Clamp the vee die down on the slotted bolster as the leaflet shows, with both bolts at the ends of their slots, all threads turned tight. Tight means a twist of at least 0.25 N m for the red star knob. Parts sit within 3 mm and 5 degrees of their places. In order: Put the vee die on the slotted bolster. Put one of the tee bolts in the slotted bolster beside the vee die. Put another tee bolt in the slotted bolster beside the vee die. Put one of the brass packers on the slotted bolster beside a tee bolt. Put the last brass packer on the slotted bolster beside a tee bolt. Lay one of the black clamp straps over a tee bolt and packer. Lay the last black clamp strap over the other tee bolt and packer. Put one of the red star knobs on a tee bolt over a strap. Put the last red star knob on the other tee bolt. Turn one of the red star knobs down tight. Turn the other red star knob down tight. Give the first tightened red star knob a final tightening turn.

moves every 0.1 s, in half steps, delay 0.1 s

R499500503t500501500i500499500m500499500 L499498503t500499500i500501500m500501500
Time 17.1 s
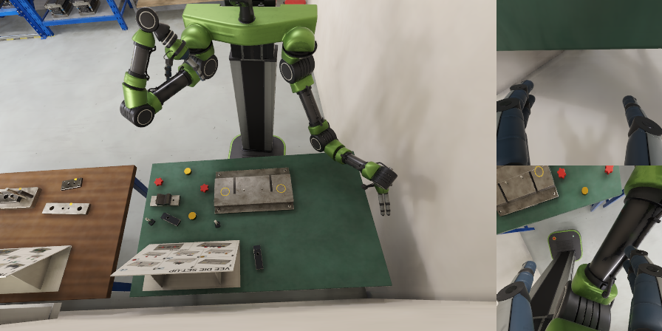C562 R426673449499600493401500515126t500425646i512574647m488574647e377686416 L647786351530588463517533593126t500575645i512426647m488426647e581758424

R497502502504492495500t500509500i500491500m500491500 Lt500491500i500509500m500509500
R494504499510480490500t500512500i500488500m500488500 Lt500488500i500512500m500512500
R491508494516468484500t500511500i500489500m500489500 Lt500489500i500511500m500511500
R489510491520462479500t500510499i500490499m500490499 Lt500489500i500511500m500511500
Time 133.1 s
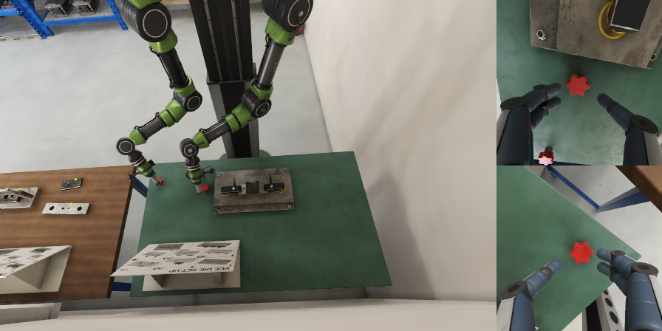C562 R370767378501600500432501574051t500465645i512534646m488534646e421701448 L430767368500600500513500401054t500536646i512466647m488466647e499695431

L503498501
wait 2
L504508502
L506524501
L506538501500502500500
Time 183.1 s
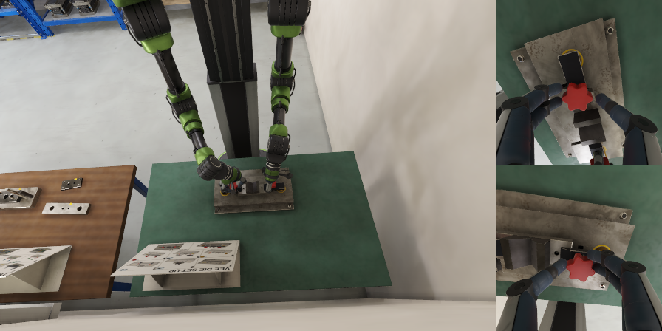C562 R470758361499600499403499474032t500474645i512520645m488527646e418701436 L514758364500600499468500405048t500533645i512468646m488468647e528699467

R493500515503506501500t500498500i500502500m500502500 Lt500498500i500502500m500502499
Rt500497500i500504500m500503500 L499498503502498499500t500497499i500502499m500504498
Rt500496500i500506500m500504500 Lt500492497i500505498m500508497
Rt500492500i500516501m500506500 Lt500490497i500507498m500509498
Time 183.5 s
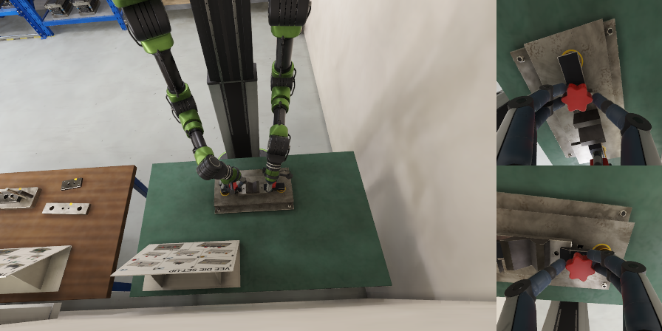C562 R469758361500600499403500477036t500471645i512520645m488529647e418701437 L514759364500600500469500405037t500527645i512473647m488473647e528699467

R495500513t500495500i500518501m500504500 L499498503500506500500t500489497i500509498m500511498
Ri500512501 L499498503500534500500
Ri500504500 L501498502500568500500
Rt500499501i500499500 L500498500500594500500t500489497
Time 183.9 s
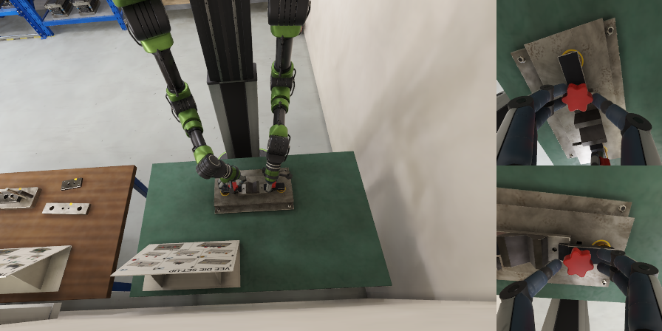C562 R469758363499600500403500477053t500465645i512536646m488534646e418701438 L514759364501600500465501406034t500526645i512475646m488475647e527699466

L502498499498600501500m500507498
R501500502 L504498495498578501500
hold
Li500511497m500502499
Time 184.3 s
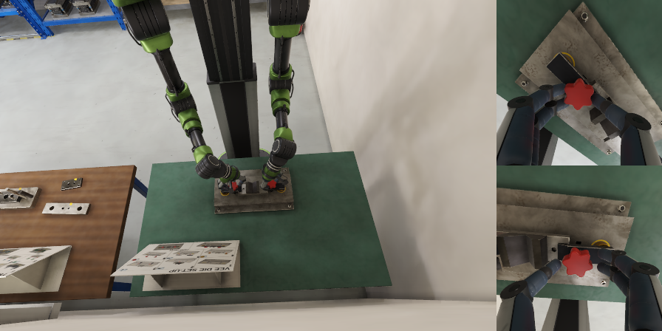C562 R468758363500600500403500478053t500464646i512535646m488534646e418701438 L513759365501600501425501434032t500525645i512473646m488479646e526700462

Li500510497m500504498
hold
hold
L509496489497504499500
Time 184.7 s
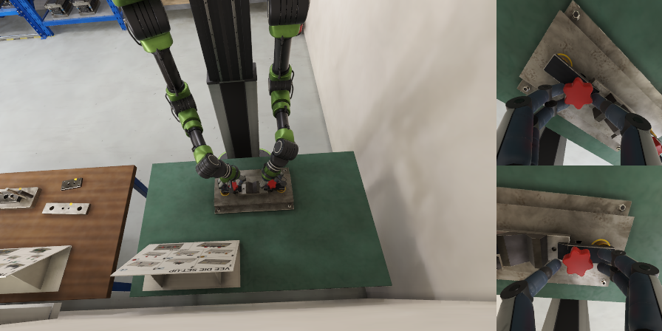C562 R468758363500600500403500478053t500464646i512535646m488534646e418701438 L513759365500600501421501439032t500525645i512472646m488480645e526700461

hold
R505500497
hold
hold
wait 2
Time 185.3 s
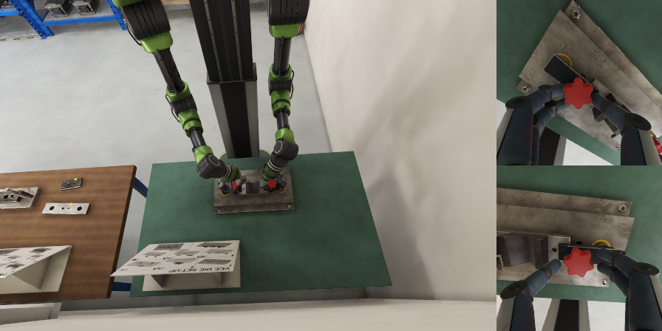C562 R469758363500600500403500478053t500464646i512535646m488534646e418701437 L513759365500600501421500439032t500525645i512472646m488480645e526700461

L502500499500500500500
hold
hold
R503500501
L501500502500500500500
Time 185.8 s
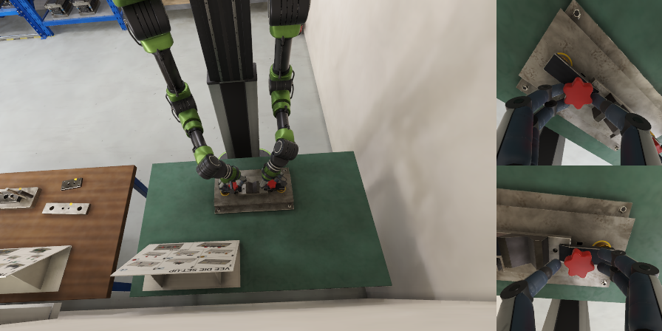C562 R469758362499600500403500478053t500464646i512535646m488534646e418701437 L512759365499600501422500438032t500525644i512472646m488479645e526700462

hold
hold
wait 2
L501500502500500500500
hold
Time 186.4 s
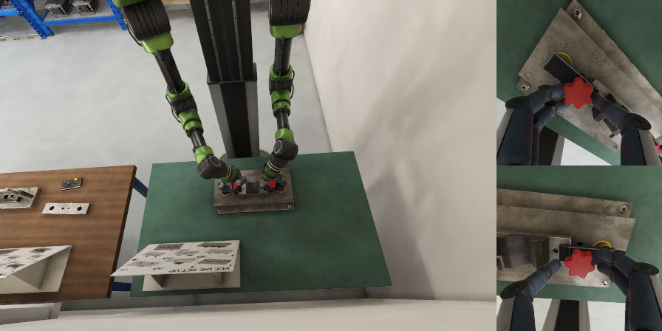C562 R469758362499600500403500478053t500464646i512535646m488534646e418701437 L512759365499600502422500437032t500525644i512472646m488479645e526700462

hold
hold
R501474502m500501500 L507498495497506499500t500494498i500506499m500503499
R497448502497500499500 L510496490496510498500t500499500i500501500m500501500
R483418497489496495500 L510496490496510498500t500501500i500499500m500499500
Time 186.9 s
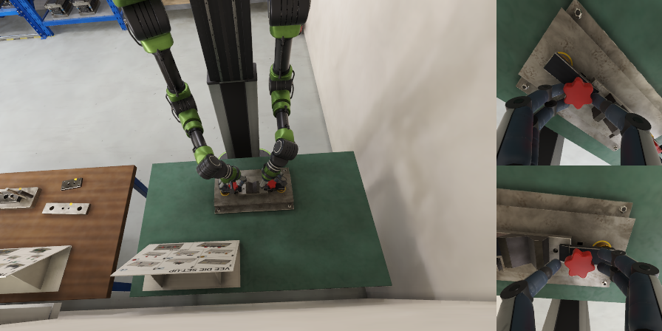C562 R469758362499600500403500478053t500464646i512535646m488534646e418701437 L512759365499600502422500437032t500525644i512472646m488479645e526700462

R466404492482492491500 Lt500502500i500498500m500497500
R450408483472488488500 Lt500503500i500497500m500495500
R439424481465486485500 Lt500506500i500494500m500489500
R432440479463484484500 Lt500509500i500493500m500484501
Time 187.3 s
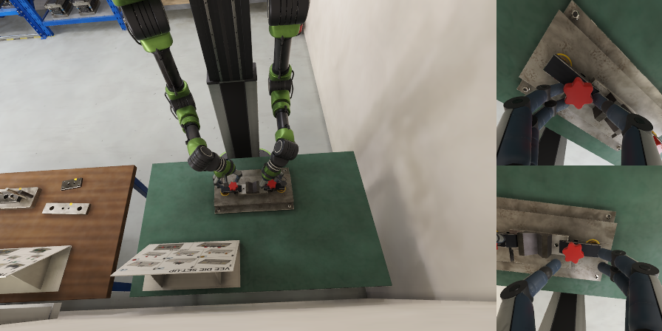C562 R465744361504600492403502474054t500464646i512535646m488535646e416701441 L513759365500600501420500440036t500528645i512470646m488479645e525700462

R428450479460482484500 L508492490i500496500m500483501
R428456479460482484500 L502474499t500504501m500492501
R427460482458484485500 L503448501499502498500m500499501
R427462485458484485500 L522424500492508496500
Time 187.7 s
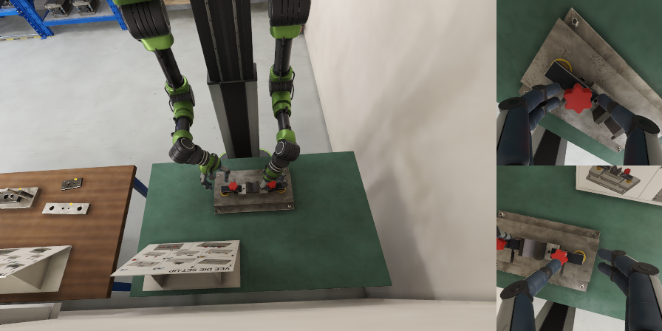C562 R454735356515595472407504464054t500464646i512535646m488535646e414701449 L514758364500600500420500440055t500536645i512465646m488463646e526700461

R425462486458484485500 L548414496484514494500m500502500
R428464484458484485500 L575418493476520493500
R431466484458486485500 L593430487469524490500
R441470485462488487500 L601444484466526489500
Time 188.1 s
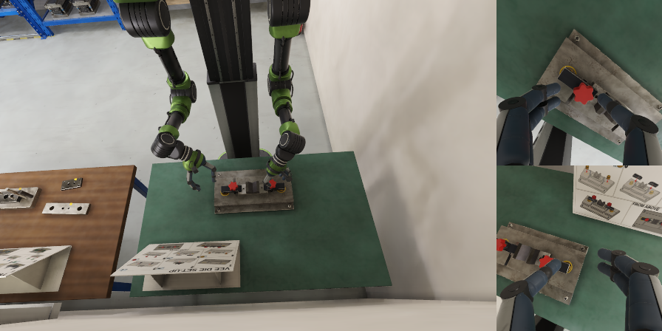C562 R442729353527584453411504455054t500464646i512535646m488535646e416700456 L520745363502600493416498446054t500536646i512465646m488465647e524700462

R452474489469490490500 L604452485465528488500
R468482495479494495500 L602456483464528486500
L601458484464528486500
L597462490463526484500
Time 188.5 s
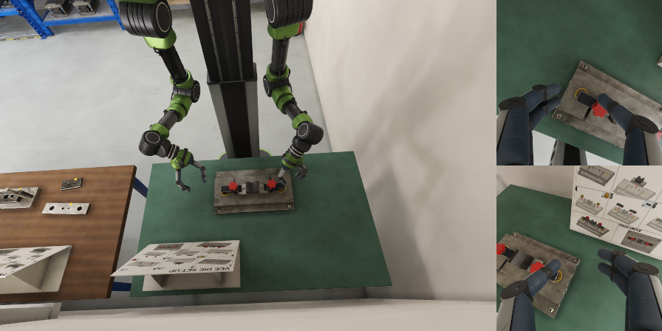C562 R434724351536572440414501449054t500464646i512535646m488535646e419700457 L536737359506596473409494460054t500536646i512465646m488465647e521700462

L593464495463524484500
L589466500463524484500
L587468503463522484500
L582470507463522484500
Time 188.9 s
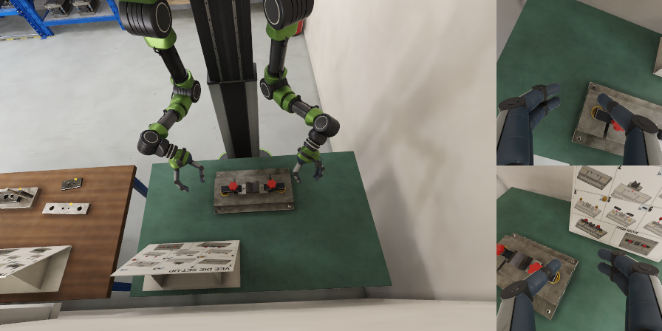C562 R433724350536571439414500449054t500464646i512535646m488535646e420700457 L552730357507588452403495475054t500536646i512465646m488465647e518700459

L578470507463520484500
L566472508468518485500
L554478509472514488500
L533486506483510492500
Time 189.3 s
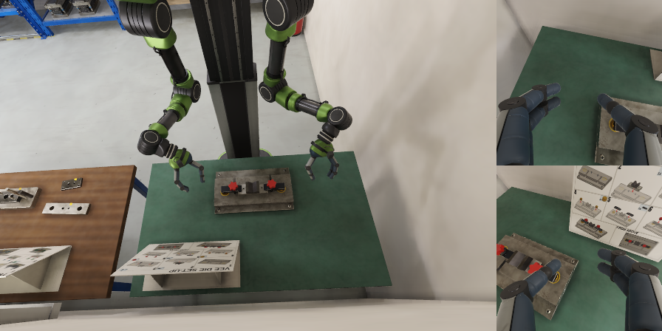C562 R433724351536571439414500449054t500464646i512535646m488535646e420700458 L565725358507575435401499487054t500536646i512465646m488465647e518700456

L518492505
hold
hold
hold
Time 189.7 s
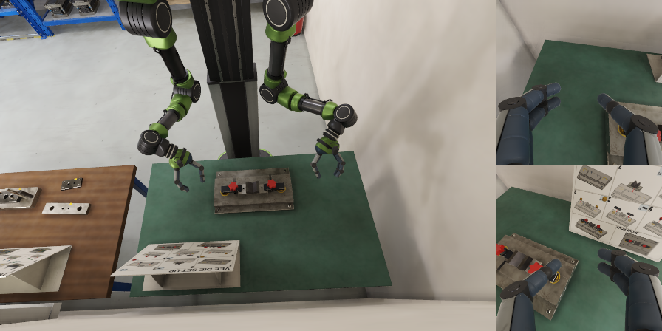C562 R433724351536571439414500449054t500464646i512535646m488535646e420700458 L569724358507570429400501492054t500536646i512465646m488465647e518700454

hold
hold
R498500504
hold
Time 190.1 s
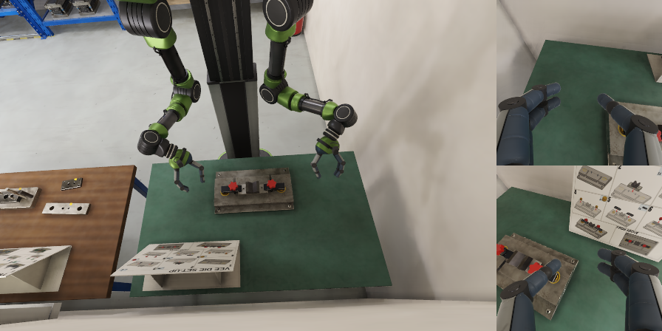C562 R433724350536571439414500449054t500464646i512535646m488535646e419700457 L569724358507570429400501492054t500536646i512465646m488465647e518700454

hold
R498498504
hold
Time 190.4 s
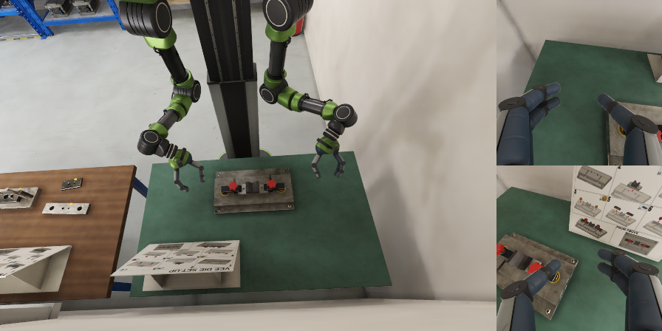C562 R433724351536571439414500449054t500464646i512535646m488535646e420700458 L569724358507570429400501492054t500536646i512465646m488465647e518700454

hold
hold
hold
hold
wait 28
done
